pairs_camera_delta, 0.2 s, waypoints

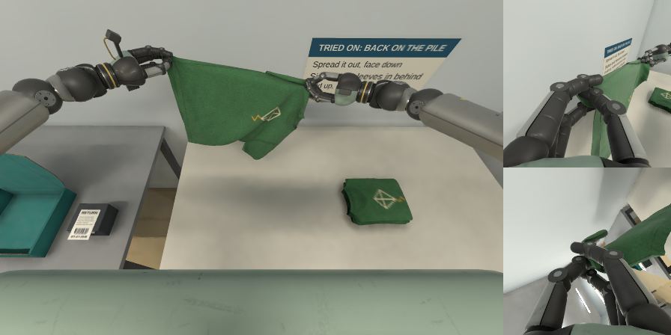R 186 -264 653, -84 -31 44, -6 87 49, 0, tips 0 6 141, 23 -14 139, 0 18 152, -23 -14 139. L -241 -310 590, 75 -49 45, 64 70 -31, 0, tips 0 -5 141, 23 13 139, 0 -17 152, -23 13 140. Base. Head 0 57. Camera 847, 0 -54 -84

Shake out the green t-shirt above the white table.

R: position x=+1 y=+0 z=+0 rotation rx=+0.0 ry=+0.1 rz=+0.0 grip=+1 thumb thumb_x=+0 thumb_y=+15 thumb_z=-13 index index_x=+0 index_y=+0 index_z=+0 middle middle_x=+0 middle_y=-33 middle_z=-15 ring ring_x=+0 ring_y=+0 ring_z=+0 | L: position x=-1 y=+0 z=-1 thumb thumb_x=+0 thumb_y=-18 thumb_z=-14 index index_x=+0 index_y=+0 index_z=+0 middle middle_x=+0 middle_y=+32 middle_z=-15 ring ring_x=+0 ring_y=+1 ring_z=+0
